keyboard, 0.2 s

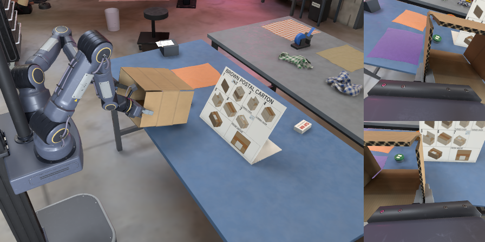R -140 914 1251, 70 58 42, 57 -10 -81, 3. L -287 915 1470, 69 59 42, 57 -9 -82, 3. Base. Camera 1083, 0 61 79, 100 -1 0

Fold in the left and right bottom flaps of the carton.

R> a1 r21 s4 k3 j5 L> r21 s3 k3 e1 j6
